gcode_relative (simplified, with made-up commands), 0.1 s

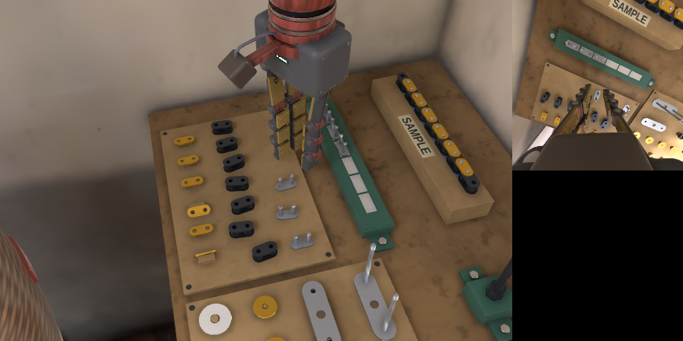R 533 -97 826, 0 0 -100, 3 -100 0, 23. Base. Camera 249 -407 1281, 37 53 -76, 78 -62 -6

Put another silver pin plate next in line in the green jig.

G91 G1 X-6.7 Y-0.3 Z-1.8 A0.0 B0.1 C-5.5 S23.0
